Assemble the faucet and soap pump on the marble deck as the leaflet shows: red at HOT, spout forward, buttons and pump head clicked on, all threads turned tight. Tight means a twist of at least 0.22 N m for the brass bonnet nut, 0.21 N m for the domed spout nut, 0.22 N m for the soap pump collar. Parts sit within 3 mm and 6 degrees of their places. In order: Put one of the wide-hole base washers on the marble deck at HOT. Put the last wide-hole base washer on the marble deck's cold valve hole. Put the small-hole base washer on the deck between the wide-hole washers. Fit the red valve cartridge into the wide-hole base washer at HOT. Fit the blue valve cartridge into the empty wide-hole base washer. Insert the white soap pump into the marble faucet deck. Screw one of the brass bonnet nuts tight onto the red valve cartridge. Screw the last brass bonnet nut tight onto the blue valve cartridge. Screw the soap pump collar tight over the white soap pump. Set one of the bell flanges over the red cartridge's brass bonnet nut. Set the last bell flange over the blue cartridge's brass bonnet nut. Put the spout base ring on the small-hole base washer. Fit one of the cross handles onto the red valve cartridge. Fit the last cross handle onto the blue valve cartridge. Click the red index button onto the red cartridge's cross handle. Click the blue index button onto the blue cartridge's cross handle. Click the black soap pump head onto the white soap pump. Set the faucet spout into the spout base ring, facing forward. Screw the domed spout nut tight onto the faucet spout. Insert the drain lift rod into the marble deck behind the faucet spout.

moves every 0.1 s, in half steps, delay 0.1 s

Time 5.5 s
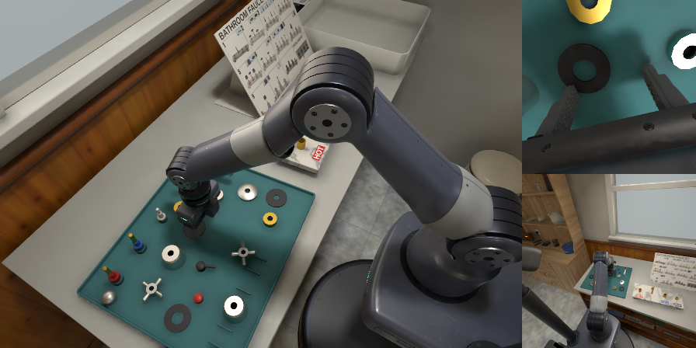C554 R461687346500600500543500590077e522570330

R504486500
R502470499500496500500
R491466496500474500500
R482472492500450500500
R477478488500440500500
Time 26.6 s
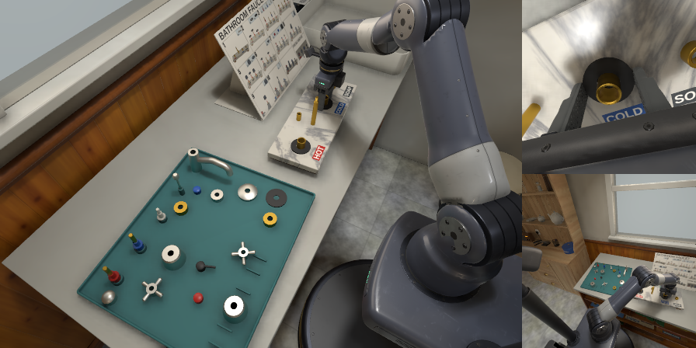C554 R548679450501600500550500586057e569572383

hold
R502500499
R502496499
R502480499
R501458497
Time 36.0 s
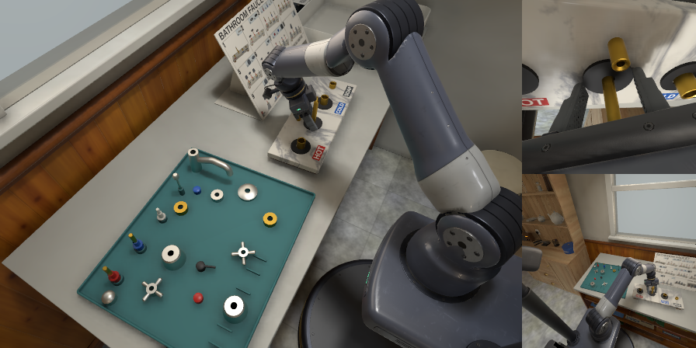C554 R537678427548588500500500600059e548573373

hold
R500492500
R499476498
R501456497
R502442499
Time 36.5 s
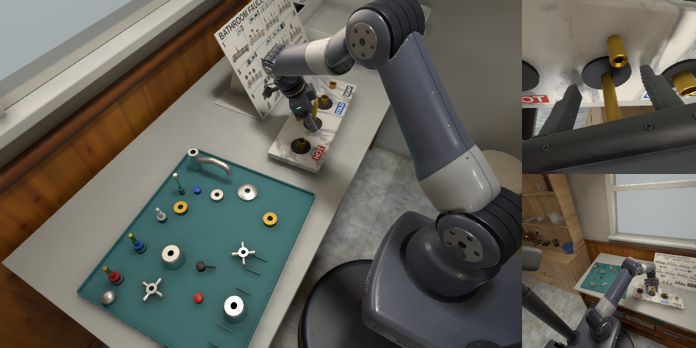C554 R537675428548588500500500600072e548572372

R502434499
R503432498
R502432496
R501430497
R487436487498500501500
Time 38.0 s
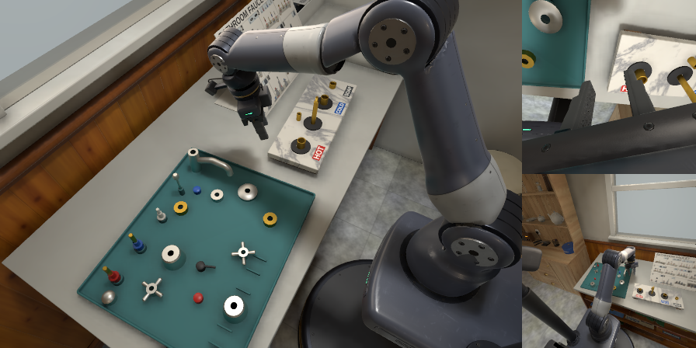C554 R496650389527596501498500600037e544555345

R405508410499498522500
R406508411499498522500
R403508411499498522500
R403506411499498522500
R404506412499498522500
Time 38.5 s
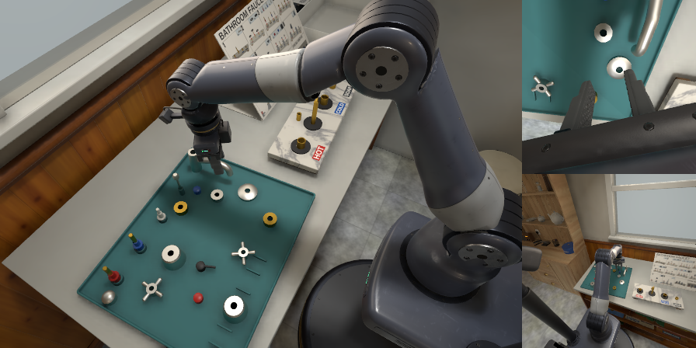C554 R470652364509600501496500600037e536557335

R406506411499498522500
R403506411499500522500
R403506411498500520500
R404506412498498520500
R403506411498498520500
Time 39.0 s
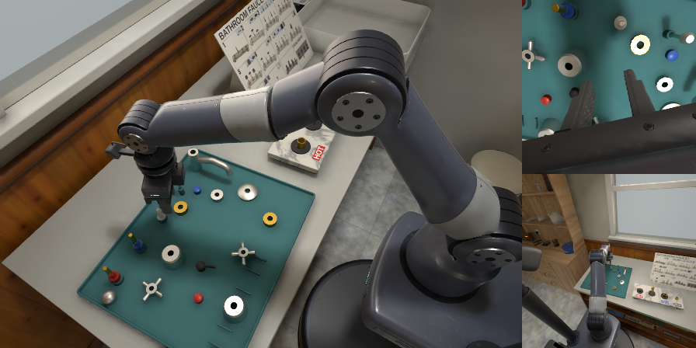C554 R443654339490600500495500600037e527563325

R403506411498498517500
R407510413498498517500
R414522421498498517500
R430532437498500513500
R461538465500500507500
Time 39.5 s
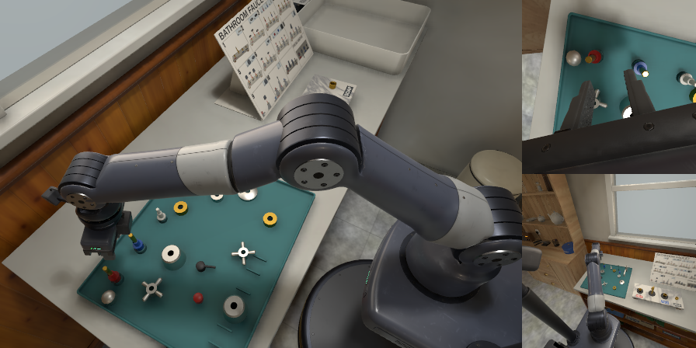C554 R418658315475597498493500600037e514577314

R485534490
R497518499
hold
hold
hold
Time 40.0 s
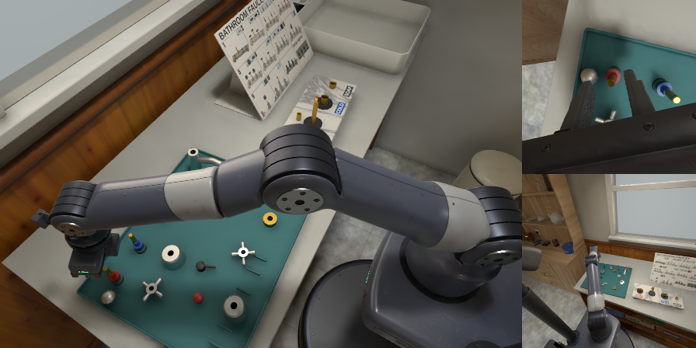C554 R412665310472596498493500600037e510584312

hold
R504496502
R505496504
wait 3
R503516501
R503538501
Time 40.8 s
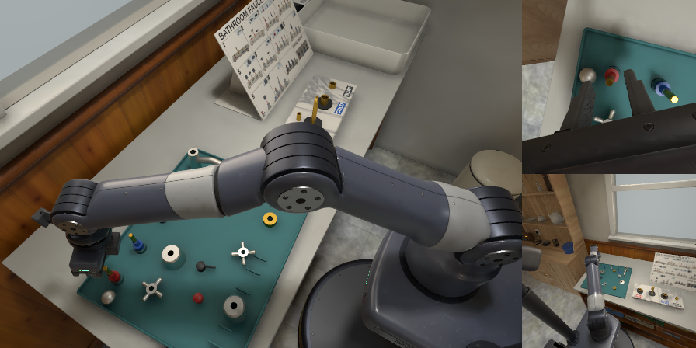C554 R412665311472596498493500600037e511584312

R504554500
R503556498
R503548498
R503528501
R503512501
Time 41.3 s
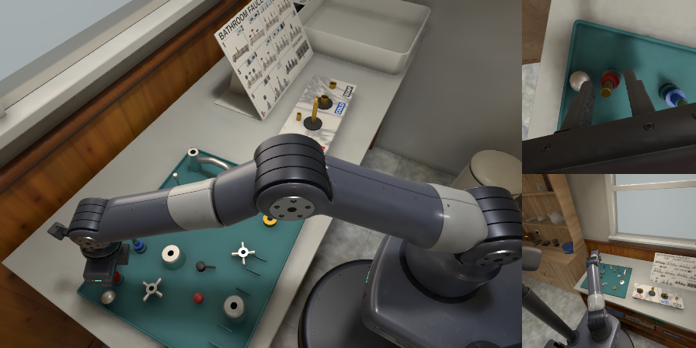C554 R413678310472596498493500600037e508589312

hold
hold
R503496501
R503496501500500500463
hold
hold
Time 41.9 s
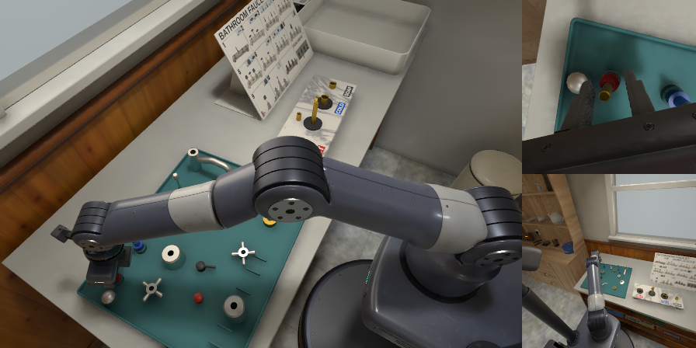C554 R413680310472596498493500600032e508590312

hold
hold
hold
R503494501
R503478501
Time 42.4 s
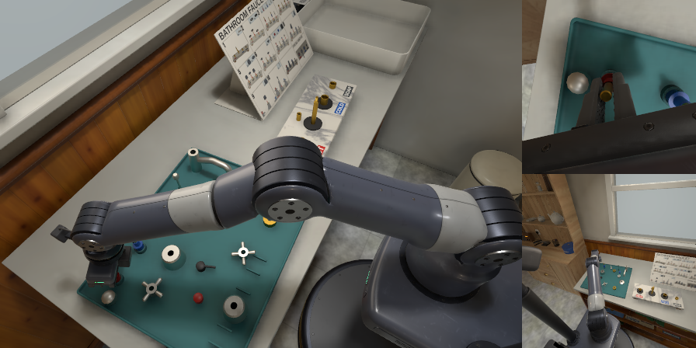C554 R413680310473596498493500600012e508590312

R506456503
R530436512500502500500
R556426525500504500500
R584440541500504500500
R604468555500504500500
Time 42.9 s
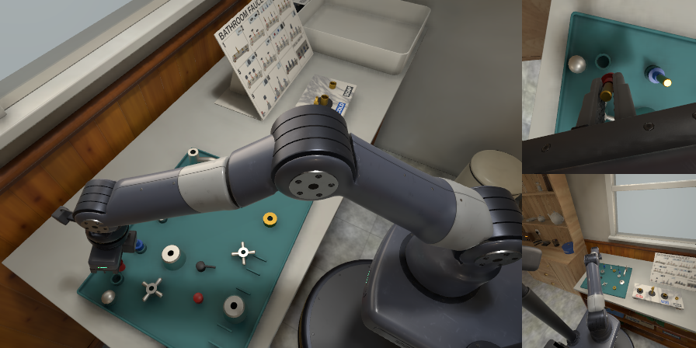C554 R421666314472596499494500600012e514577313

R612484564500506500500
R613488570499506498500
R610490572501506497500
R607490576502508499500
R604490578500508500500
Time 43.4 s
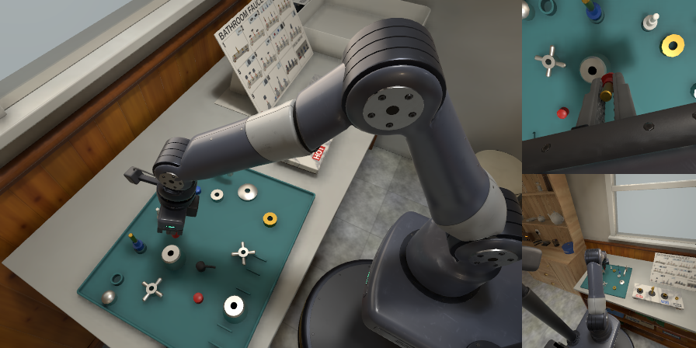C554 R450662332472596500500500600012e533556321

R602490582499506498500
R598490584501506497500
R596490585502508499500
R595490586500508500500
R594490589500508500500
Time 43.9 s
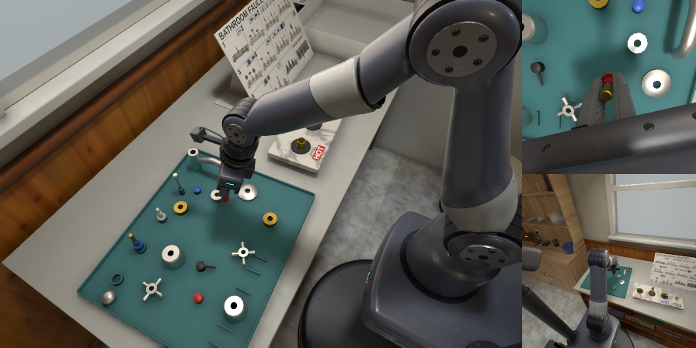C554 R477659355472596502506500600012e550546328

R592492590502506499500
R592492590502506499500
R592490592500508500500
R590490593
R587490593502506499500
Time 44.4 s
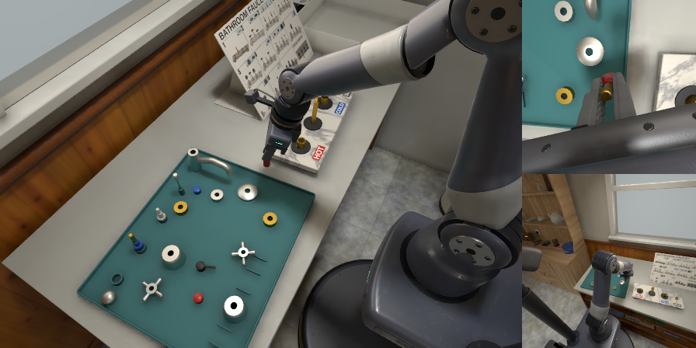C554 R502656380471596503513501599012e564541336

R587492593502506499500
R583500590502506499500
R574514582
R546528554501502497500
R520534526
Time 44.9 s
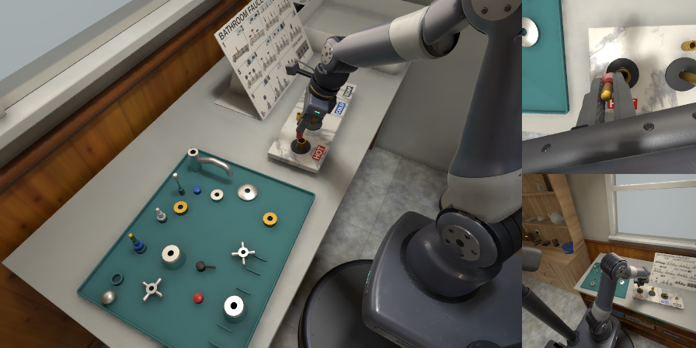C554 R524657403472596504517500599012e572542345

R506522506
hold
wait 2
R500500500
hold
R500500500
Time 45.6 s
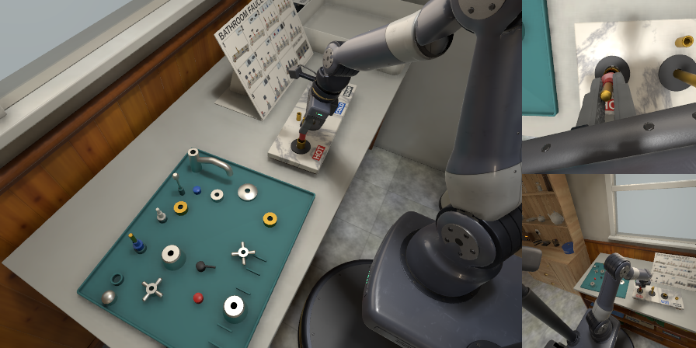C554 R525662404473596505517500599012e571544349

R499500498
hold
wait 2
R500502500
R499504503
R499506503502500499500
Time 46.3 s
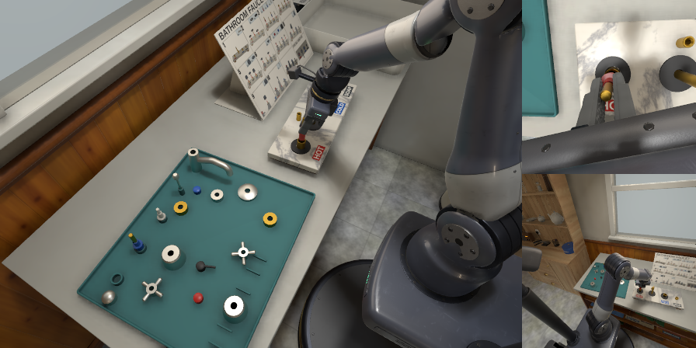C554 R525662404473596505517500599012e571545349

R500508500
R502510499
R502510499
R502510499
R500512500
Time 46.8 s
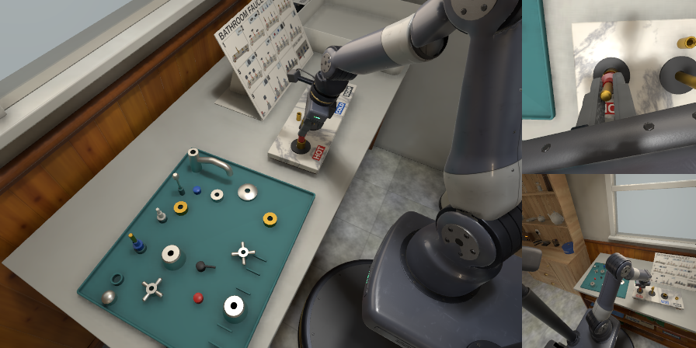C554 R525664405473596505517499599012e570545351

R500512500
R500510500
R500510500
R500510500
R500510500
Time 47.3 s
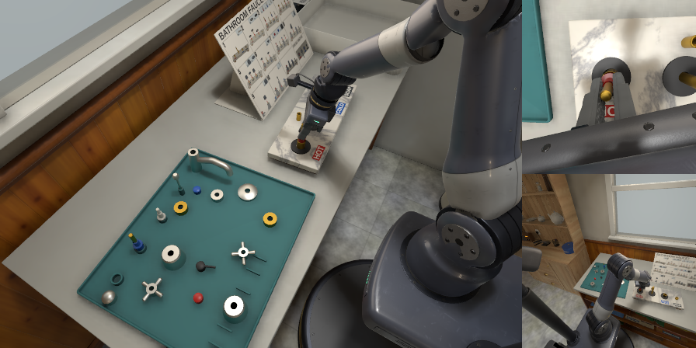C554 R525668404473596505517499599012e569547352

R500510500
R500510500
R500508500
R500504500
hold
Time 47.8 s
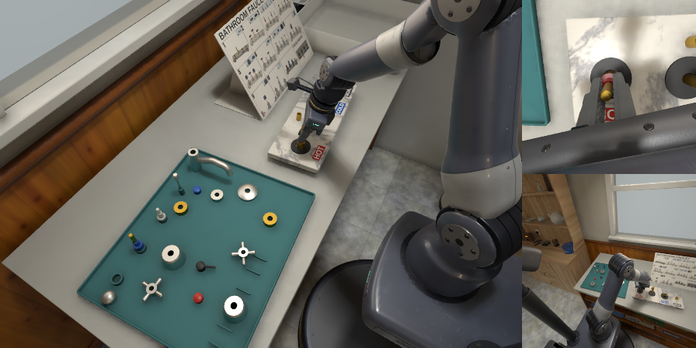C554 R525670404473596505517499599012e568548354

hold
R500500500
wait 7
R500500500500500500515
hold
hold
R502498499
R502496499
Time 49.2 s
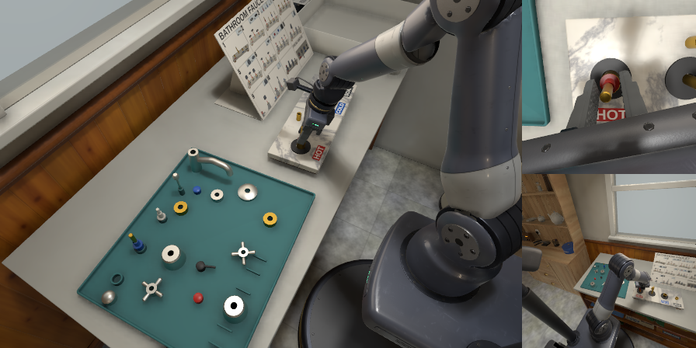C554 R525670405473596505517499599027e568548354

R502484499
R500468500
R500452500
R498442497
R482438485
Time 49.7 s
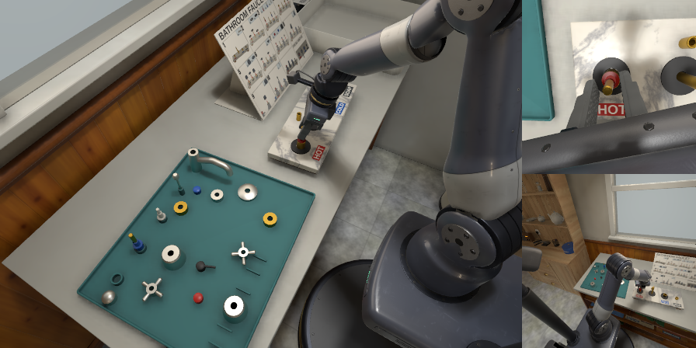C554 R525664405473596505517499599027e570545350

R460444468500500500510
R433466449499500498500
R411488436498498497500
R402500428
R403504427499498498500
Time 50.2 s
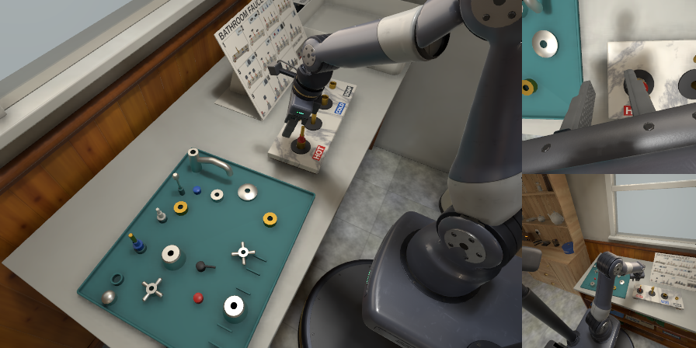C554 R511653394475597505517499599037e568542340

R403504427498498497500
R402506428498498497500
R402504428498498497500
R402504428498496497500
R402504428498496497500
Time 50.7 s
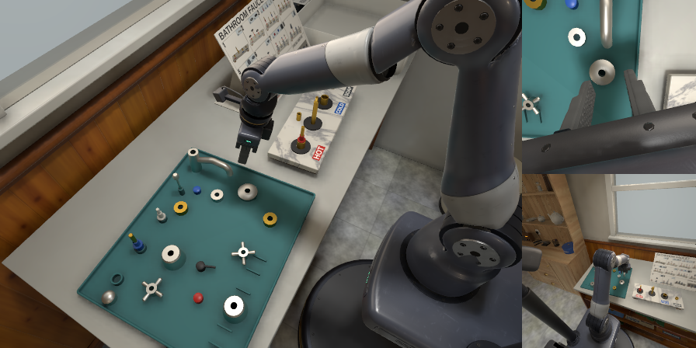C554 R483654374479598504515499599037e554545335

R402504428
R402504428499498498500
R404504429498496497500
R402504428498496497500
R402504428498498497500
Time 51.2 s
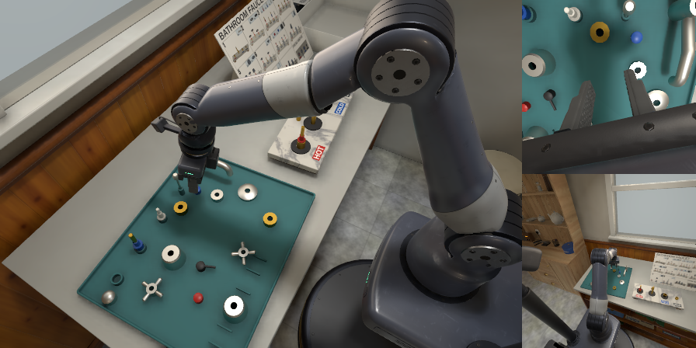C554 R456656354482598503512500599037e537554330

R402504428499498498500
R403504430499498498500
R409514433499498498500
R421528440499498498500
R450536462
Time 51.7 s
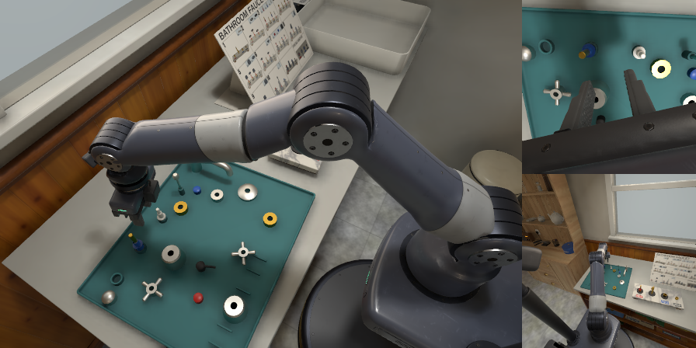C554 R429658335486599502511500599037e518573322

R479536484
R497520499
hold
hold
hold
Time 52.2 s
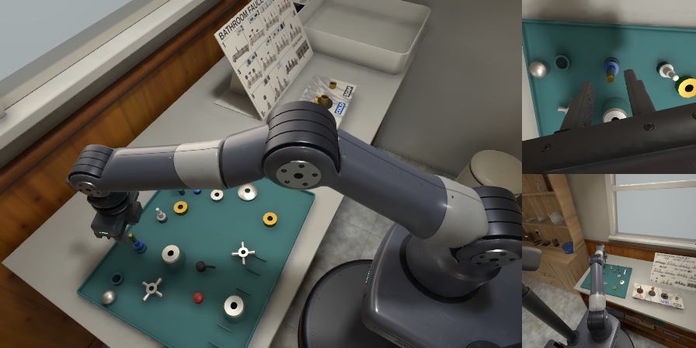C554 R422666329486599501510500599037e512582320

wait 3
R504496502
hold
R503496501
hold
hold
R503516501
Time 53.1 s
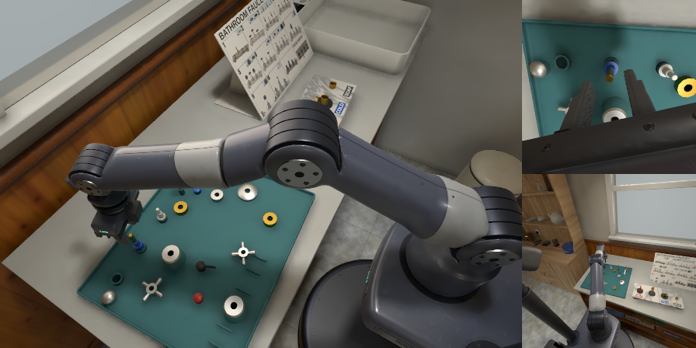C554 R422665329486599501510500599037e512582320

R503538501
R503554501
R503556501
R503544501
R503528501
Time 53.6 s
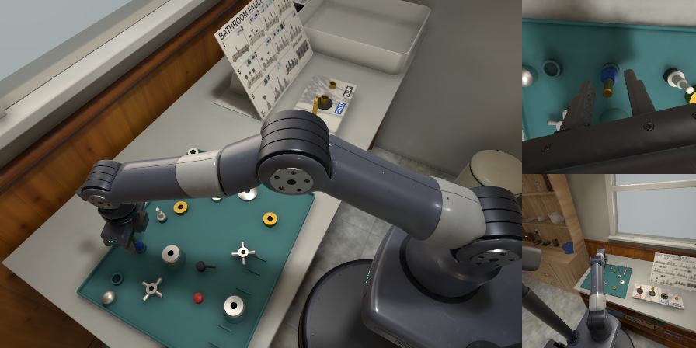C554 R422677329486599501510500599037e510586321

R503512501
hold
R503498501
hold
R503498501500500500463
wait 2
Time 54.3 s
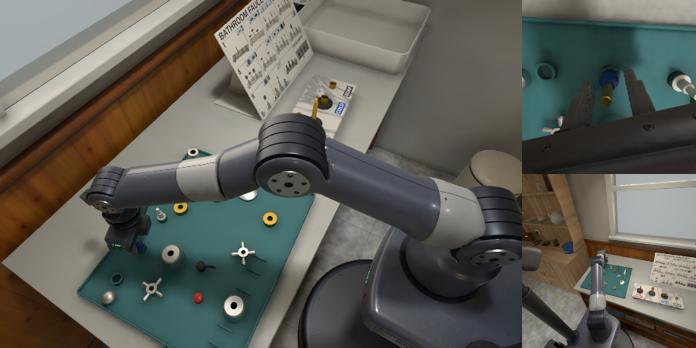C554 R422680329486599501510500599036e509588321

hold
hold
hold
R503494501
R503478501
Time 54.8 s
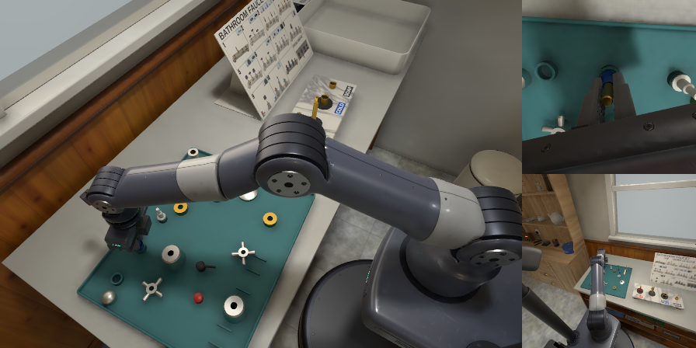C554 R422680329486599501510500599012e509588321

R504456502
R512428509
R527410521
R551418547500502500500
R574444570
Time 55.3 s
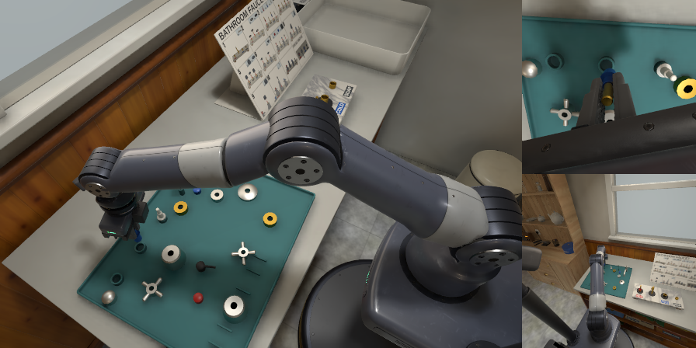C554 R425666332486599501510500599012e514579321

R588466583
R593480587
R593488587500502500500
R593488587
R593488587502502499500
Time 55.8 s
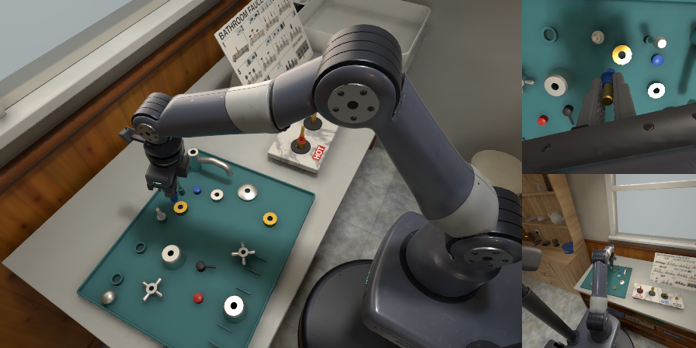C554 R447657354486599501511500599012e530561331

R593488587
R593488587
R593488587500502500500
R592488585
R590488586502502499500
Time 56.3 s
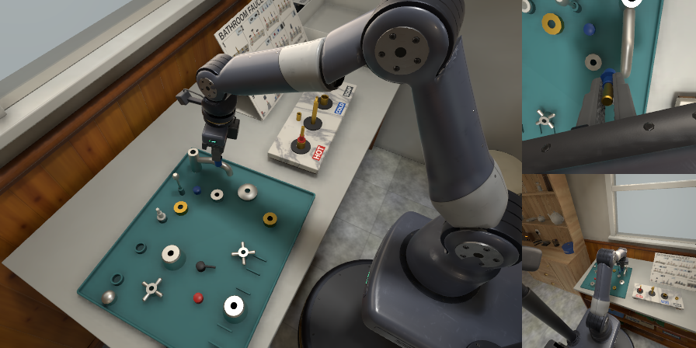C554 R472654378486599502513500599012e545552340

R591486588
R592488585499502498500
R592488585
R590488586502502499500
R590486586
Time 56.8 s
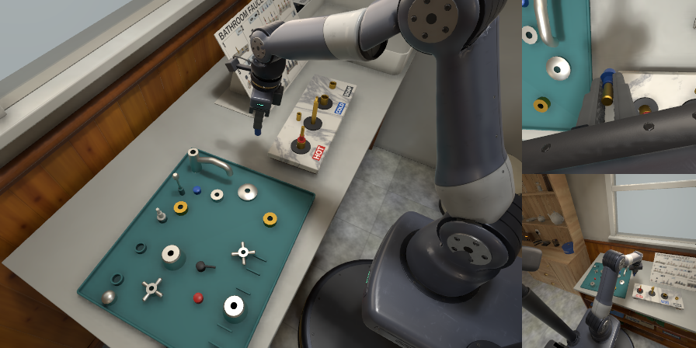C554 R497651401486599501514501599012e557549348

R590488586502502499500
R590488586
R590488586500502500500
R591488588500502500500
R590490586
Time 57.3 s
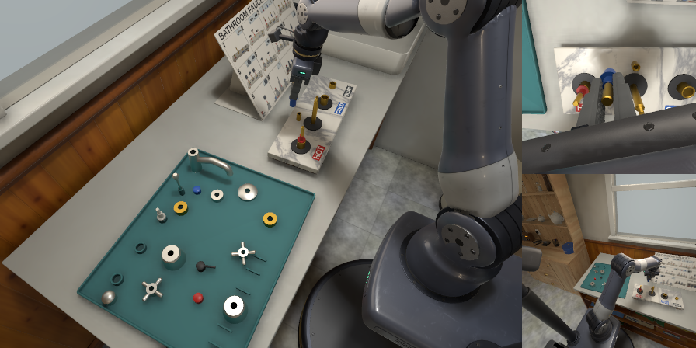C554 R522648425486599502516501599012e567550358

R589496584502502499500
R586508584
R568542564
R546572543
R522570522502502499500
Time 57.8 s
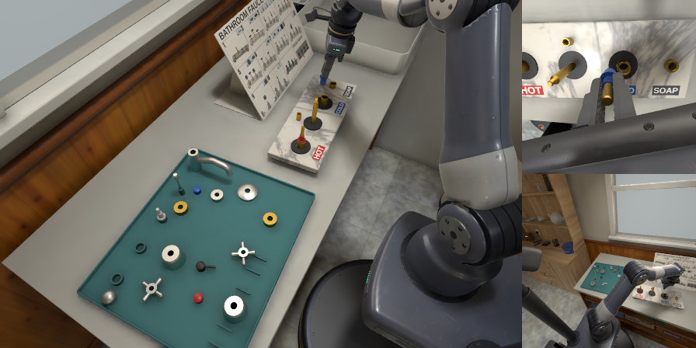C554 R544651447486599502517501599012e575558371

R507548508
R502524499
hold
hold
hold
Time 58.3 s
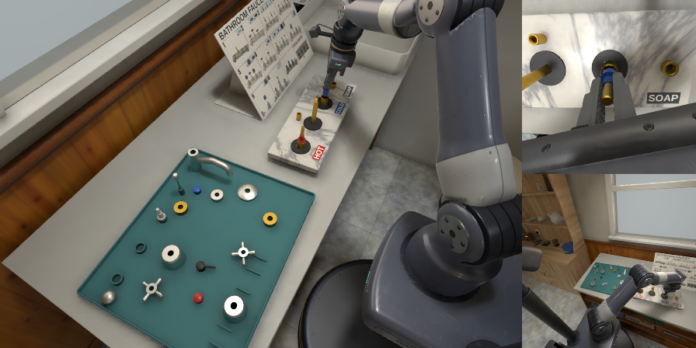C554 R548662451486599502518500598012e575563376

hold
hold
R498498497
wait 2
R501500497
hold
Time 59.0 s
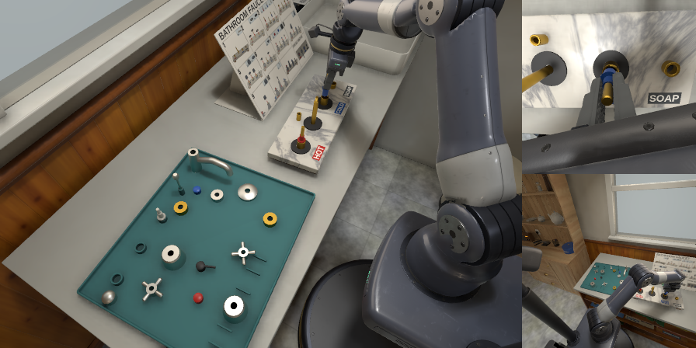C554 R547662450486599502518500598012e575563376

hold
hold
R502502499
R503506501502500499500
R502510499
R501510497
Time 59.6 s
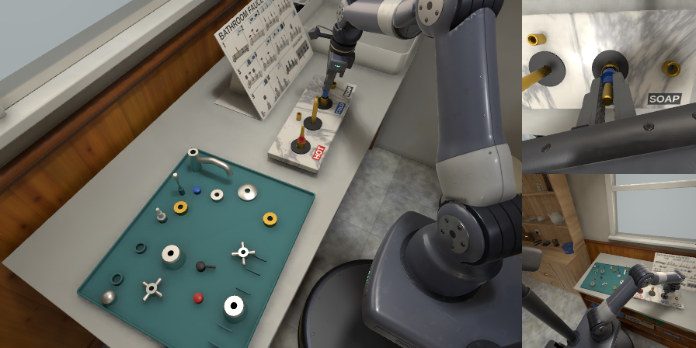C554 R547664450487599503518499598012e575563376

R502510499
R502508499
R500510500
R500510500
R501510497
